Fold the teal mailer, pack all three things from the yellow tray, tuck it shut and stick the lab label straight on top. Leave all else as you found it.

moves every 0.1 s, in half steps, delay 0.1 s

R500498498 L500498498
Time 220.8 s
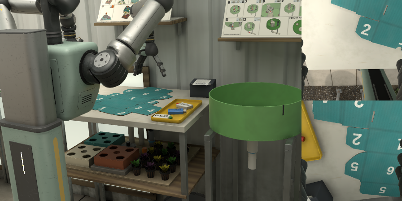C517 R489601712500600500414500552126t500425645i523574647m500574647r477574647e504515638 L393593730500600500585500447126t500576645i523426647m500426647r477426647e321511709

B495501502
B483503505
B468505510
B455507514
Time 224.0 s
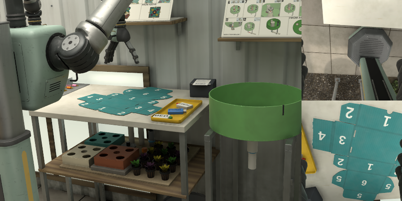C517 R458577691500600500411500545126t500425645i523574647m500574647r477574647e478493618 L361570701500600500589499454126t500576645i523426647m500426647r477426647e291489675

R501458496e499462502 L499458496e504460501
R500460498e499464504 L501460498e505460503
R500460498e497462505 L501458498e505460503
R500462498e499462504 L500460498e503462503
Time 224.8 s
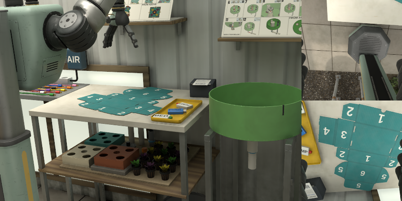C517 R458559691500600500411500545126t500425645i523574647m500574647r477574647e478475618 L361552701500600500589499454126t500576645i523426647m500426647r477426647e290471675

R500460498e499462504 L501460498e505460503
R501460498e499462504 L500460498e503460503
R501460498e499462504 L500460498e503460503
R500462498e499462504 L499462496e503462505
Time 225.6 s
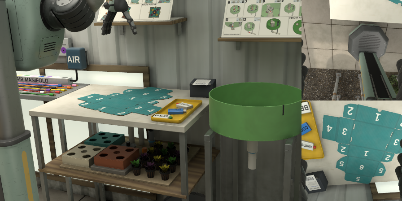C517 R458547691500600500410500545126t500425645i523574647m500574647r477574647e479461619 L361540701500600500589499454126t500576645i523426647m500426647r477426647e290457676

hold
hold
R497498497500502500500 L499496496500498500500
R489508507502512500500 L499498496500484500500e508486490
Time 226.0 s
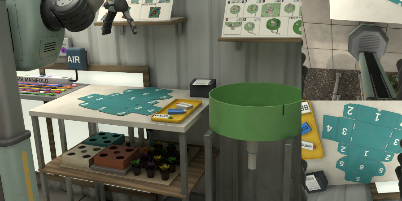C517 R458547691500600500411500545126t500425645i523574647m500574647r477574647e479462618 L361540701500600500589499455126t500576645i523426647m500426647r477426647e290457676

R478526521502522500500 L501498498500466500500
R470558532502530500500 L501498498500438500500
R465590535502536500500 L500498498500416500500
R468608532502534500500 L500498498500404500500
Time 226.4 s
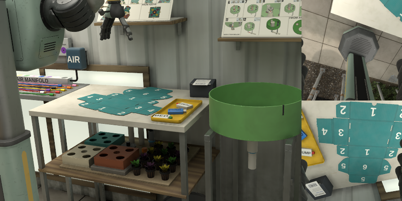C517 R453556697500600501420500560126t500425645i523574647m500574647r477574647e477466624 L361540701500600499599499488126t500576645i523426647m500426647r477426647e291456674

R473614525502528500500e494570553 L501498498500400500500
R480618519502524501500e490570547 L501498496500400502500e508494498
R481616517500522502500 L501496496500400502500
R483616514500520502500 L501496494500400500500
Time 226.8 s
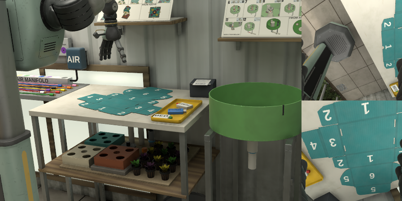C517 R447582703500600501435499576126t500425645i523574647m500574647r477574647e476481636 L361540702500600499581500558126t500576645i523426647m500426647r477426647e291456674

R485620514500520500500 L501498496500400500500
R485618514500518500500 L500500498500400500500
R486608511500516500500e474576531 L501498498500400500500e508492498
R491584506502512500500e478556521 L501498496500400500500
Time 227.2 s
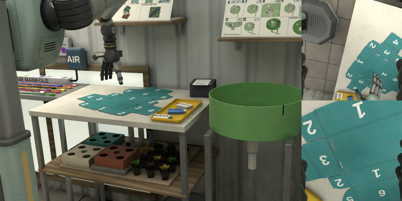C517 R443608707500600500447500585126t500425645i523574647m500574647r477574647e473499645 L361540702501600499519501598126t500576645i523426647m500426647r477426647e290457675

R495552503502508500500 L501496496500400502500
R498524499 L501498494500400502500
L501498496500400500500
L501498498500402500500e503494495
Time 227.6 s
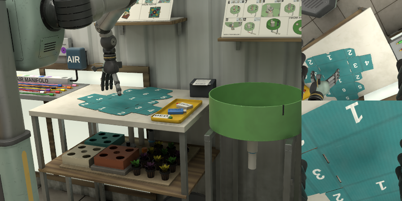C517 R442619708500600500451500587126t500425645i523574647m500574647r477574647e469508648 L361540701500600499447500585126t500576645i523426647m500426647r477426647e291456675

L500498498500406500500
L501498496500428500500
L501498496500452500500
R501498498 L501498498500476500500
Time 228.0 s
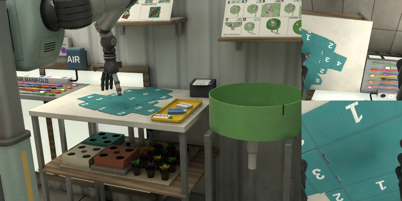C517 R442618708500600500451500587126t500425645i523574647m500574647r477574647e469508648 L361540701500600499408501539126t500576645i523426647m500426647r477426647e291456674

hold
hold
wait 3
R501496496 L501496494
L502496491
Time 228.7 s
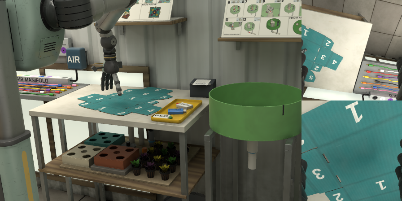C517 R442618708500600500451500587126t500425645i523574647m500574647r477574647e469508648 L361540701501600499406501533126t500576645i523426647m500426647r477426647e291456674

R501498496
L501498496
hold
hold
L500498498
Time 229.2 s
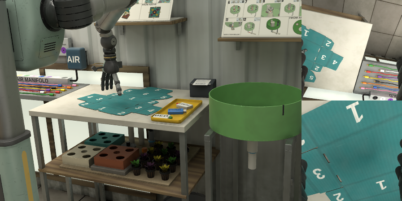C517 R442618707500600500451500587126t500425645i523574647m500574647r477574647e470508648 L361539701501600499406501533126t500576645i523426647m500426647r477426647e290456674

L497496503501496498500
L494494512503492495500e490500494
L490492519504488491500e484502491
L484488526506484488500e473508490
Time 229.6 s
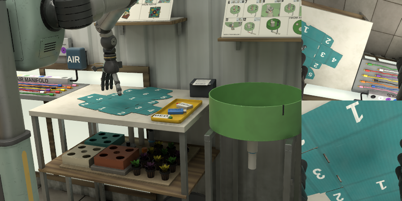C517 R442618707500600500451500587126t500425645i523574647m500574647r477574647e470508648 L360539703503600500404503529126t500576645i523426647m500426647r477426647e289456673

L478486536505480487500e466514487
L471486544506474482500e459520483
L468488548505470478500e450526481
L463488554507468476500e446532482
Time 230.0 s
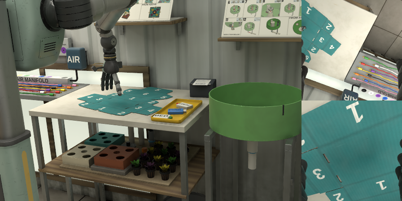C517 R442618707500600500451500587126t500425645i523574647m500574647r477574647e470508648 L355536712515599505402514512126t500576645i523426647m500426647r477426647e280460670

L458490557506466474500e444538480
L454494560505464470500e442546479
L450500561505462468500e442556481
L449506563503462467500e443566484
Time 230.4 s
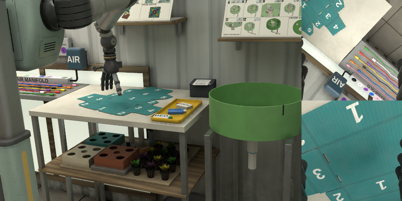C517 R442618707500600500451500587126t500425645i523574647m500574647r477574647e470508648 L346535726534593514407535488126t500576645i523426647m500426647r477426647e267468665

L453516564502462465500e448574489
L459526563500462463500e455582494
L469536563496462464500e464588502
L479546560493464463500e471596509
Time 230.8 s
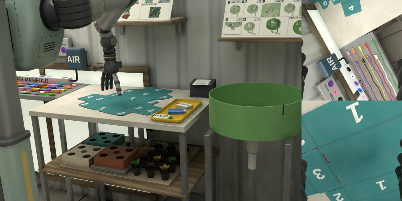C517 R442618707500600500451500587126t500425645i523574647m500574647r477574647e470508648 L337539741552581526428558463126t500576645i523426647m500426647r477426647e255485662

L491556558489466461500e481598515
L500568553481470461500e494600526
L508584545473474461500e506598534
L521596538465478463500e517600539
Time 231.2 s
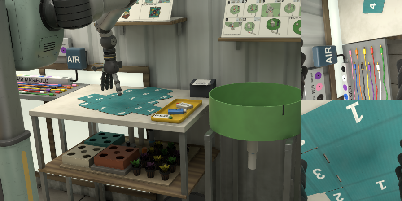C517 R442618707500600500451500587126t500425645i523574647m500574647r477574647e470508648 L337552755567568531458568440126t500576645i523426647m500426647r477426647e251506665

L538602530463484463500e529598547
L552604523462488468500e541590552
L566602518461490474500e552580556
L579592512464494480500e561568558
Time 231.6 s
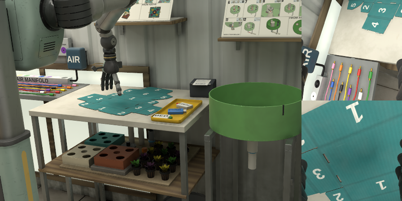C517 R442618707500600500451500587126t500425645i523574647m500574647r477574647e470508648 L346574762580556520482555418126t500576645i523426647m500426647r477426647e256526674

L588586506467498483500e566556556
L589578502473500488500e570548556
L588568498475502491500e572534553
L585560495476504495500e575524550
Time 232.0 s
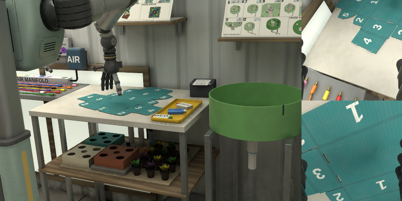C517 R442618708500600500451500587126t500425645i523574647m500574647r477574647e470508648 L365593763586551508488535407126t500576645i523426647m500426647r477426647e270538686

L581550494480504501500e577520548
L574542493484504502500e572510543
L567534495488504503500e566502538
R501498496 L557524497491504504500e563498533
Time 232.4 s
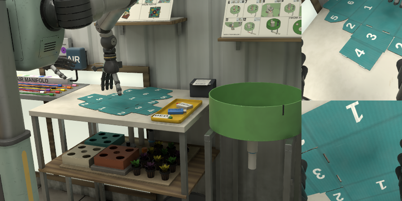C517 R442618708500600500451500587126t500425645i523574647m500574647r477574647e470508648 L384605762586551496484520403126t500576645i523426647m500426647r477426647e288542697

L549518497493504506500e558496528
L541512499495504505500e553494525
L534508498497504505500e548494520
L526504498499502504500e539496516
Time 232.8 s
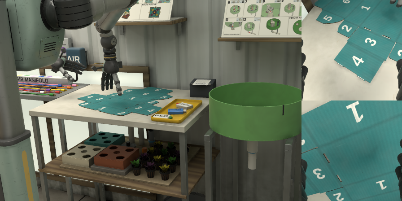C517 R442618707500600500451500587126t500425645i523574647m500574647r477574647e470508648 L392608762584553491480515403126t500576645i523426647m500426647r477426647e297541701

L518502498499502504500e531496511
L512502497e525496509
hold
hold
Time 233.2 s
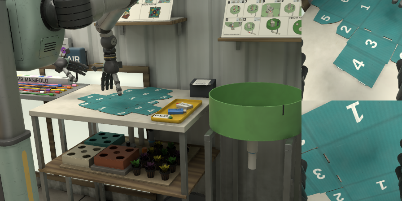C517 R442618707500600500451500587126t500425645i523574647m500574647r477574647e470508648 L396609762583555489478514403126t500576645i523426647m500426647r477426647e302540703

hold
hold
R500514500
R499536504
R498560509 L501498498
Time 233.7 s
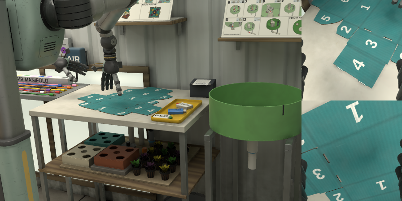C517 R442619708500600500451500587126t500425645i523574647m500574647r477574647e470509648 L396609762583555489479514403126t500576645i523426647m500426647r477426647e302540703

R496572511
R497560505e479562509
R500540498
R503522495
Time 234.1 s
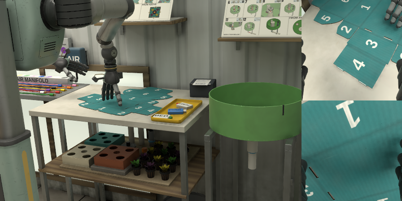C517 R441633710500600500451500587126t500425645i523574647m500574647r477574647e465520651 L396610763583555489479514403126t500576645i523426647m500426647r477426647e302540703

R501512494500498500500
R495506489500496500500
R489504480500496500500
R481504463498492500500
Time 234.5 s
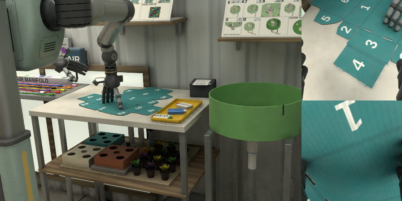C517 R441636709500600501450499587126t500425645i523575646m500575646r477575646e465523650 L396609762583555490479514403126t500576645i523426647m500426647r477426647e302540703

R476504450498490500500
R472504441498488500500
R471504439498488500500i500498501m500498501
R469504437498486499500r500498501
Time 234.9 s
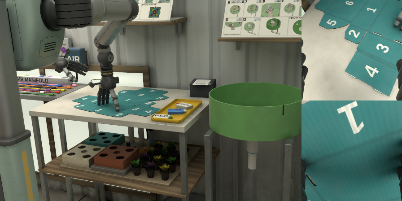C517 R437636701500600501445499583126t500424645i523575646m500575646r477575646e470521648 L396609762583555489479514403126t500576645i523426647m500426647r477426647e302540703

R469504439498486499500e505492495
R469504439498488500500i500497501e505494497
R471504439498488500500m500497501e504500499
R471504439498486500500r500497501e502500500
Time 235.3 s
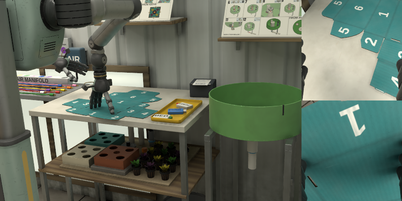C517 R429636688500600501437499577126t500424645i523575646m500575646r477575646e473519647 L396610762583555489478514403126t500576645i523426647m500426647r477426647e302540703

R471504439498486500500i500497501
R469504439498488499500
R472504443498488499500t500501501
R479504456498490500500m500498501
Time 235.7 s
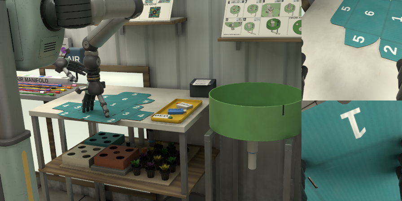C517 R423636677500600501430499571126t500423645i523574646m500574647r477574647e474519646 L396609762583555489479514403126t500576645i523426647m500426647r477426647e302540703

R486504468498494500500t500502501
Ri500498501
R498504490498498499500
hold
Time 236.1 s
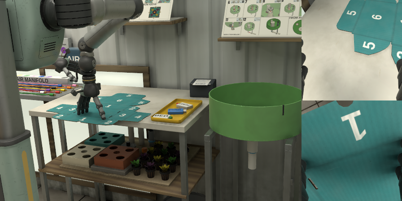C517 R420636673499600501428499569126t500423645i523574647m500574647r477574647e474519646 L396609762583555489479514403126t500576645i523426647m500426647r477426647e302540703

hold
R501490494
R501480496t500503501r500499501
R504482509498504499500t500501500i500500501m500499500r500501500
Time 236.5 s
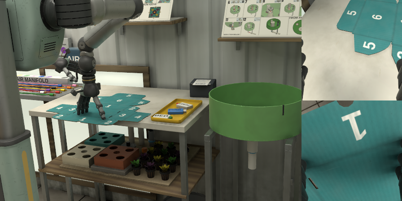C517 R420635672500600501427499569126t500424645i523573647m500573647r477573647e474519646 L396610762583555489479514403126t500576645i523426647m500426647r477426647e302540703

R508494519500508500500i500501500m500501500
R507510513t500499499i500501499m500502499
R503520503500502500500
R500518498t500499500e491508504
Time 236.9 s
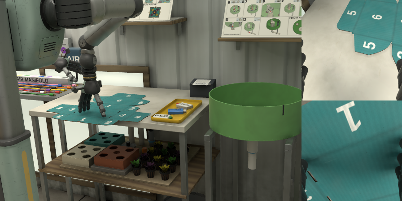C517 R421634675500600500430500571126t500425645i523573647m500573647r477574647e474519646 L396609762583555489479514403126t500576645i523426647m500426647r477426647e302540703

R501510496
R498508484500496498500i500501500
R496508472498492499500
R496508474 L501498498
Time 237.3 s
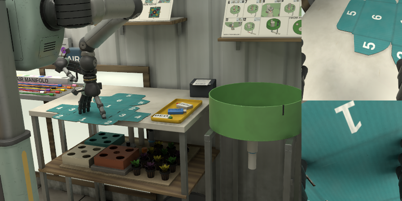C517 R421636674500600501429499570126t500425645i523574646m500575646r477575647e474519647 L396609762583555489479514403126t500576645i523426647m500426647r477426647e302540703

Rm500499501r500499500
R502508489498498500500r500498500
Rm500498501
Rt500499499m500497501
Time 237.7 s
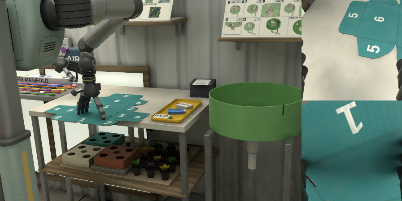C517 R420636673499600501427499569126t500425645i523575646m500576646r477575646e474519646 L396609762583555489479514403126t500576645i523426647m500426647r477426647e302540703

R502508491500498498500i500498501r500497501
R500508490503498497500 L501504498
R500506490507498496500 L501514498
R500506490515500492500m500497501 L503528497
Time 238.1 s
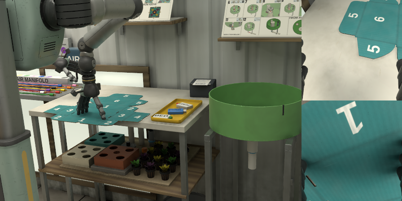C517 R420636673500600502427499569126t500424644i523575646m500575646r477575646e474519646 L396610762583555489479514403126t500576645i523426647m500426647r477426647e303540703

R500506490522500491500i500498501m500497501r500498501 L504540499
R500504490526498490500i500498501m500497501r500500501 L508546498
R500504492526498490500t500500501i500498501r500501500 L511546495502498501500
R501504494521500493500e481502508 L520546489
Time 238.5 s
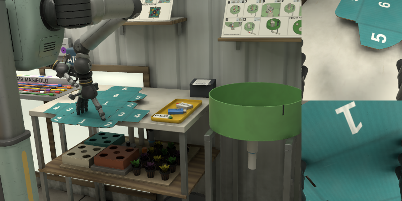C517 R420636672506598517427493568126t500424644i523574647m500574647r477573647e472519647 L397618763583555489478514403126t500576645i523426647m500426647r477426647e308544703

R501502496513500495500t500501501m500498501 L529544483
R503502497508500498500 L544538476
Rm500499501 L554530469
Ri500499500 L554518469
